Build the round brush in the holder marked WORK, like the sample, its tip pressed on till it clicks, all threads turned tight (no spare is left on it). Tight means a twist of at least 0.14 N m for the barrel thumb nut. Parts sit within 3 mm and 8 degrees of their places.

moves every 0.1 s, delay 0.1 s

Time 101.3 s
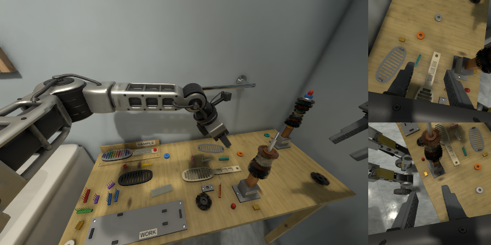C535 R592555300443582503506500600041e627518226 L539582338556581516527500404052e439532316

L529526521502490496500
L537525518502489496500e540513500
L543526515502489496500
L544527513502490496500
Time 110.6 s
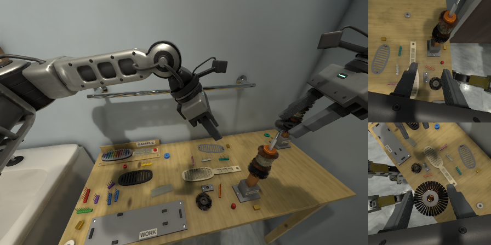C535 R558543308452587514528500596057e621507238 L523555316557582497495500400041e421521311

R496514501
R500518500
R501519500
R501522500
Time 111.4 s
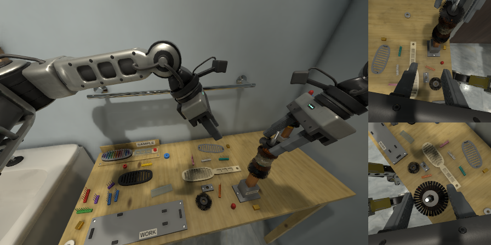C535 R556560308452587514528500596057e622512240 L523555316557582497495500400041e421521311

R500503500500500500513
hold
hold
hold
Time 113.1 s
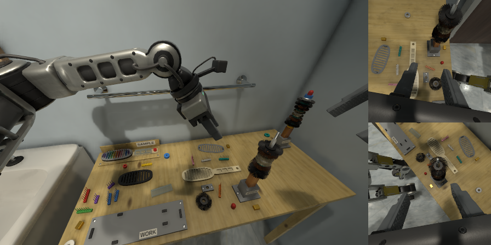C535 R574532295452586515528500596070e625511224 L523554316557582497495500400041e421521311

hold
hold
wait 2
B500500504
B500500514
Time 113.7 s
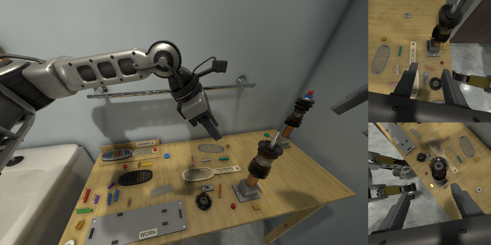C535 R574532295452587514528500596070e625511225 L523554316557582497495500400041e420521311

B500500528
R499500501 B500500542
L499500501500499500500 B500500553
B500500562
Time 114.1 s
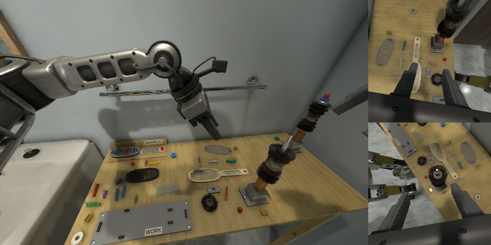C535 R574532295452586514528500596070e625511228 L523554316557582497495500400041e418521309

L499500500 B500500568
R499500500 B500500571
B500500570
B500500566
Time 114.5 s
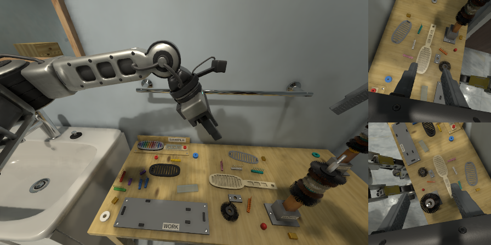C535 R574532295452587514528500596070e625511228 L523554316557582498496500400041e418521309

B500500559
B500500550
B500500538
B500500523
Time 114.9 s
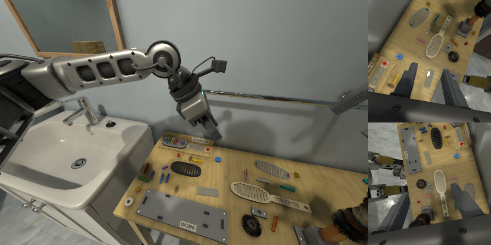C535 R574532295452587514528500596070e625511226 L523554316557582498496500400041e419521310

R501500499 L501500500 B500500509
R502500499 L502500499
hold
L500500500
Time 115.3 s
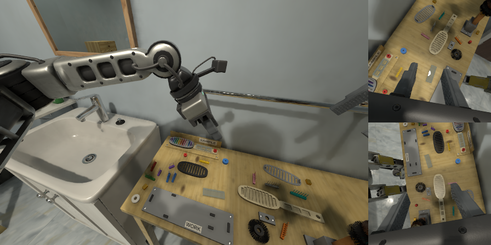C535 R574532295452587514528500596070e625511225 L523554316557582498496500400041e421521311

hold
hold
hold
R507500500500503500482
R515500501500508501500
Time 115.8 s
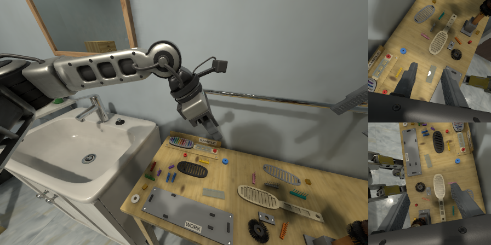C535 R575532295452587515529500596070e626512224 L523554316557582498496500400041e421521311

R525500501500513501500
R532500501500516501500
R535500501500518501500
R536500501501518501500
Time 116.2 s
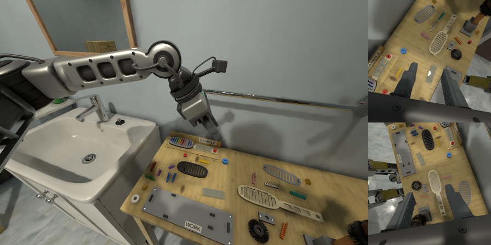C535 R586532295455586524548500588052e627517218 L523554316557582498496500400041e421521311

R536500501501518501500
R536500501501518501500
R536500501501518501500
R537500501501519501500
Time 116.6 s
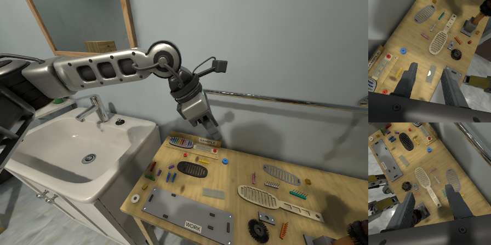C535 R603532295462584538570500571052e628523212 L523554316557582498496500400041e421521311

R537500501501519500500
R536500501501518500500
R536500501501518500500
R536500501501518501500
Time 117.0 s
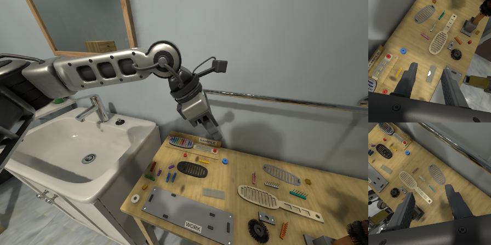C535 R619532296473583548588500548052e628526209 L523554316557582498496500400041e421521311

R536500501501518501500
R537500501501518500500
R536501500501519500500
R535502500501519500500
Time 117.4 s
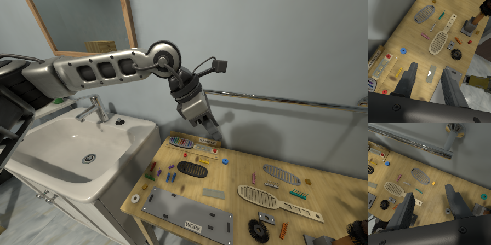C535 R635532296487582555597501522052e628528207 L523554316557582498496500400041e421521311

R532504500501518500500
R529506500502518499500
R526510500502518499500
R522513500501518500500
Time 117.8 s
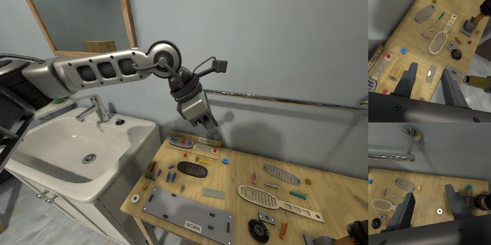C535 R649534295503581559600500494052e628530206 L523554316557582498496500400041e421521311

R519517500501518500500
R515520500501518499500
R512524500501518499500
R509527499501518499500
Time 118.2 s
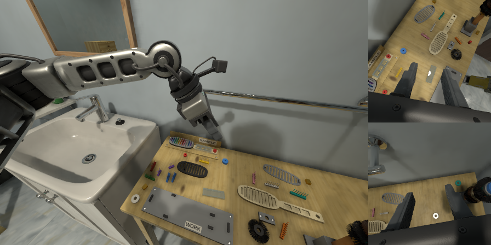C535 R657542295520580556594500467052e628533203 L523554316557582498496500400041e421521311

R505530499502518500500e498512493 Le500499500
R503533499502518500500e498512494
R502534500501518499500
R501535499501518499500
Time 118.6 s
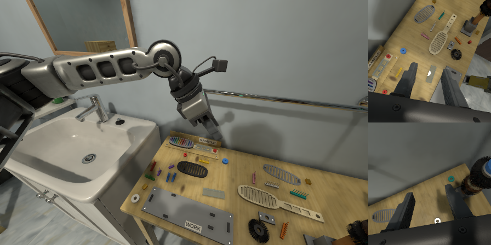C535 R659554295534579552583500445052e627536200 L523554316557582498496500400041e421520311

R500535499501518499500
R500536499501518499500
R501535499501519499500
R501535499501519499500
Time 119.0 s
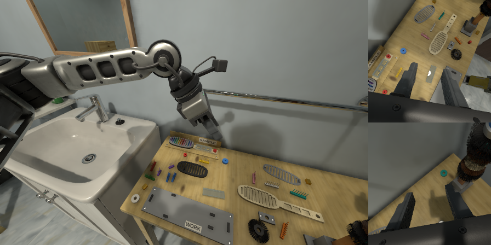C535 R660572295550577539562500422052e627536202 L523554316557582498496500400041e421520311

R500535499501518499500
R500535499501518500500
R500535499501519500500
R501535499500519499500
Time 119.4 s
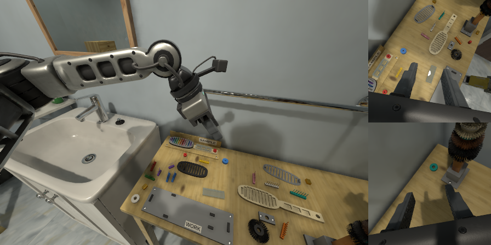C535 R660588294560576525538500407052e629531211 L523554316557582498496500400041e421520311

R502534500500518499500e501498533
R504532502500516499500e500503531
R511530508500513499500e498506534
R519527514501510499500e496506535
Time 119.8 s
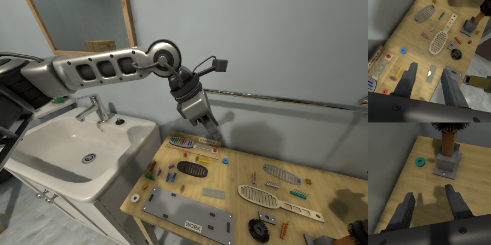C535 R662603295566575508513499401052e628532227 L523554316557582498496500400041e421520311

R520519516501506500500e495506529
R517510513500502500500e496506519 Le500500500
R510503507
R503501502
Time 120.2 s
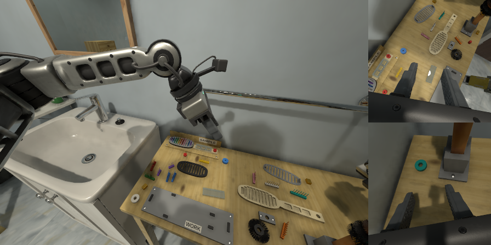C535 R669609300567574503505500400052e627534235 L523554316557582498496500400041e421520311

hold
hold
R504501502500500500486
R509504503
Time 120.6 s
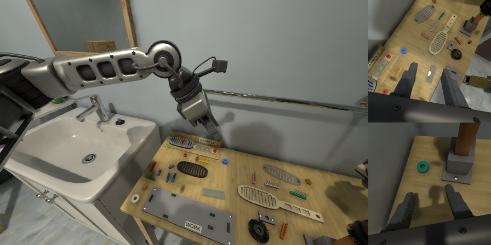C535 R670610301567574504505500400052e626535236 L523554316557582498496500400041e421520311

R510505504
R510505504
R510505505
R510506504
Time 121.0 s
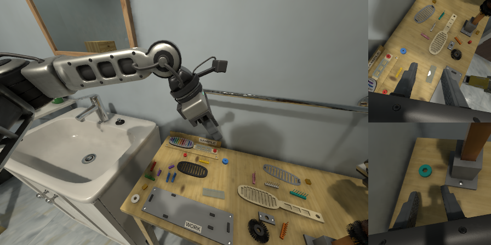C535 R675612303567574503505500400038e625536240 L523554316557582498496500400041e421520311

R510505504
R512504502
R513503502
R514502502
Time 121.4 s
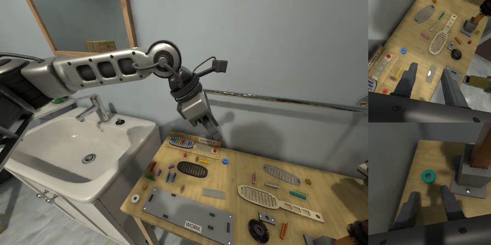C535 R680614304567574503505500400038e624538242 L523554316557582498496500400041e421520311

R514502501
R514502500
R513503501
R512505501
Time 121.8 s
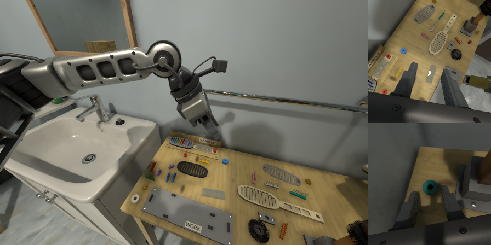C535 R685615304567574503505500400038e624540244 L523554316557582498496500400041e421520311

R510507500
R507508500
R503505501
hold
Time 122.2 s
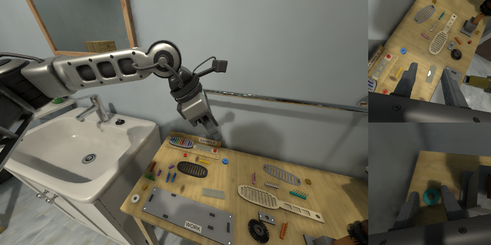C535 R690619304567574503505500400038e622543248 L523554316557582498496500400041e421520311

hold
R500500500500500500487
hold
hold
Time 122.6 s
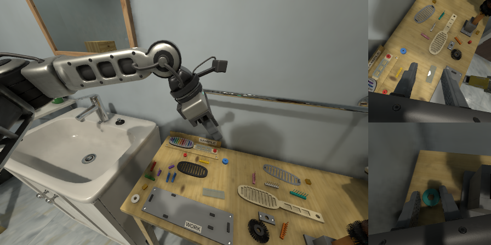C535 R690619305567574503505500400028e622543248 L523554316557582498496500400041e421520311

hold
R500500500500500500495
hold
R499499500
R496495500
R492490499
R486490498
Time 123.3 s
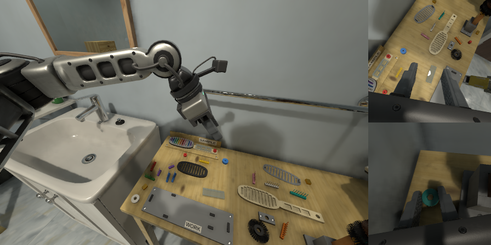C535 R688616305567574504505500400028e623541246 L523554316557582498496500400041e421520311

R482493498
R480496499
R480496499
R481496499e502491496
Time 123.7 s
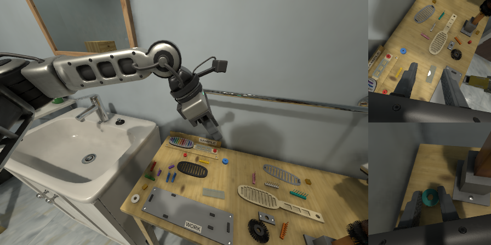C535 R680614304567574504506500400028e624539242 L523554316557582498496500400041e421520311

R483496498e502493496
R483494495
R481491490
R472485484
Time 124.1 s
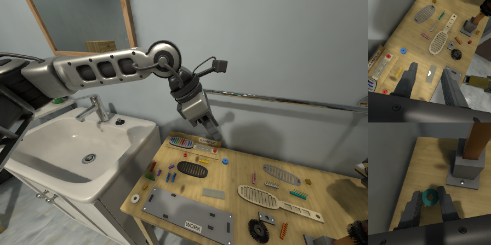C535 R672612302567574504505500400028e626536239 L523554316557582498496500400041e421520311

R465477480
R464469483
R468465488
R476470492
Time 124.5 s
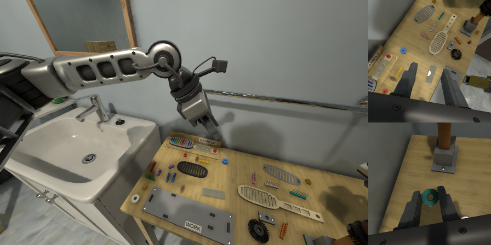C535 R656598295567574504506500400028e628532226 L523554316557582498496500400041e421520311

R483479495
R492490497
R498497499
hold
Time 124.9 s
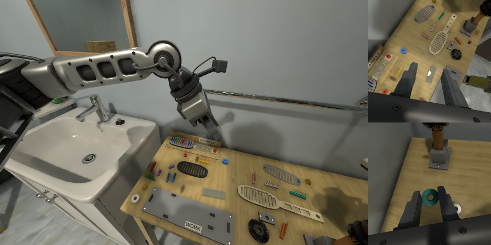C535 R651592293567574503505500400028e629531224 L523554316557582498496500400041e421520311

hold
B500500499
B500500492
B500500480
B500500465
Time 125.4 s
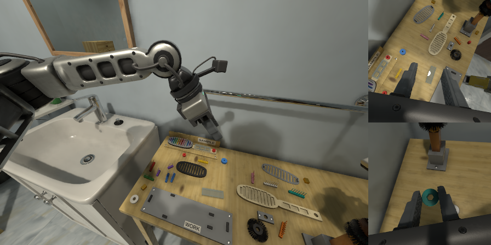C535 R651592293567574503505500400028e629531225 L523554316557582498496500400041e420520310

R501501499 L501500499 B500500452
B500500442
R501500499500501500500 L501500500 B500500435
L501500500 B500500431
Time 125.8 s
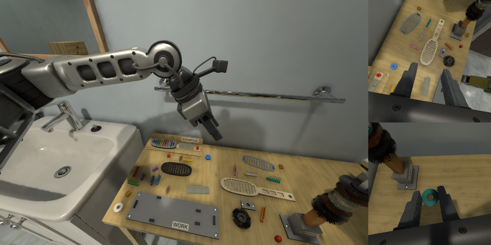C535 R652593293567574503505500400028e628531227 L523554316557582498496500400041e418520309

R500500499 B500500429
B500500431
B500500435
B500500443
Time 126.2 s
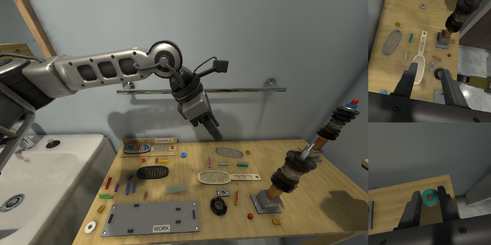C535 R652593293567574503504500400028e629531223 L524554316557582498496500400041e421520311

R500500501 B500500454
B500500466
R499500501 L499500501 B500500480
R499500501
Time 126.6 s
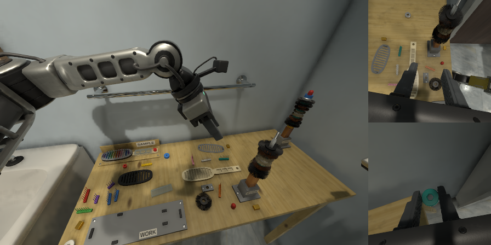C535 R651593293567574503504500400028e629531224 L524554316557582498496500400041e421520311

R499499502 L498500500
L499500500
R500500500
hold
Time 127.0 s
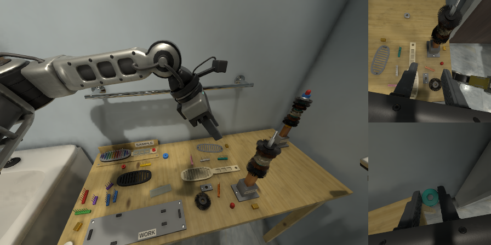C535 R651592294567574503504500400028e629531224 L523554316557582498496500400041e421520311

hold
R498491501500498500500 L499509497500497500540
R494483503500496500500 L497520493500493501500
R488482506500491500500 L494533488500488502500
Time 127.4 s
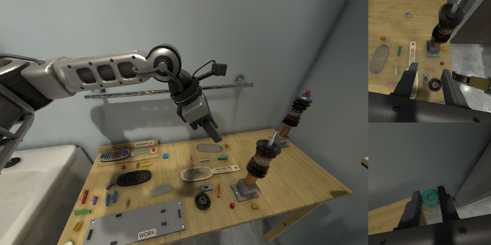C535 R651590294567574504507500400028e629531224 L523557315557582500499500400056e420521311

R483486509500485500500 L493544485500484502500
R479489511500482500500 L493548484499483502500
R477490512500482500500 L493549483499483503500
R477491512500482500500 L492549483499482503500
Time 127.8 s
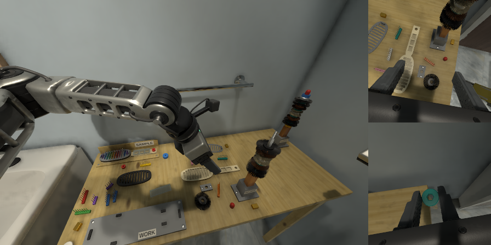C535 R643584298564574519529500404028e629530220 L520577309553584512523500403081e419525311

R478491511500481500500 L492549484499482502500
R477491511500481500500 L493548485499483502500e515530505
R477491512500482500500 L494546486499485502500e517532503
R477491512500482500500 L496537491500490501500e510527501
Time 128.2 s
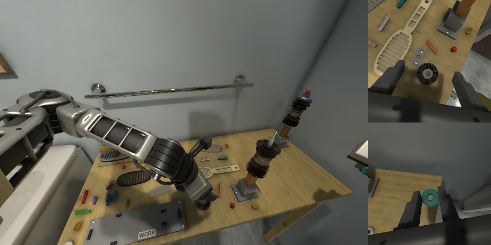C535 R632580303556574536555499416028e629530217 L517598301545586523547500412081e425536313

R477491512500481501500 L498526496500495500500e506518499
R477491511501481501500 L499513499
R477491511501482500500
R477491511500482500500 L500500500
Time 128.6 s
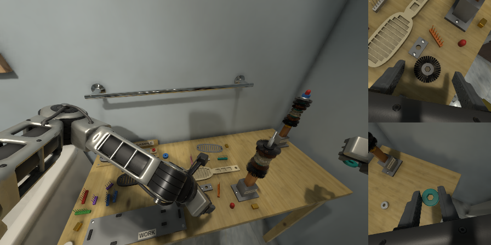C535 R621575309542574553578500438028e629530215 L516608299543586526553500415081e428545313

R476491512500481500500
R476491511500481500500
R477491510500482500500
R477490509500482500500
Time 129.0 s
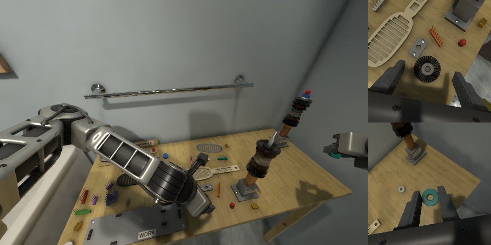C535 R610571314525574562593500463028e629530215 L516608299543587526553500415081e428545313

R477490507500481500500
R478490505500481500500
R479489503500482500500
R479488500500482500500
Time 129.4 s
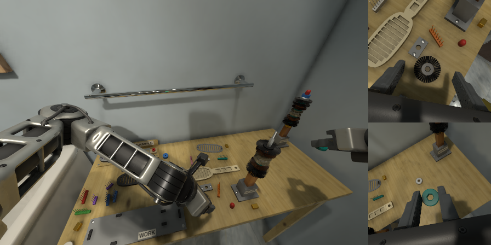C535 R602567316509574566599500487028e629529215 L516608299543587526553500415081e428545313

R479488497500481500500
R479488494500481501500
R479488493500482501500
R480487490500482500500
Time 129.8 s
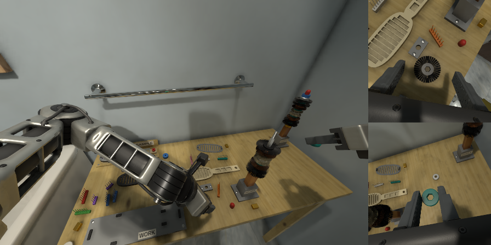C535 R592562315490574566599500515028e629529214 L516608299543586526553500415081e428545313

R481486488500481500500
R481486487500481500500
R481487486500481500500
R481487486500481500500
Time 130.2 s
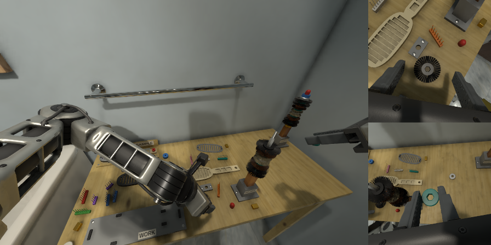C535 R583556310471574561590500543028e629529212 L516608299543587526553500415081e428545313

R481486486500481500500
R481486486500482500500
R481486486500482500500e500492505 Le500500501
R481487488500483500500
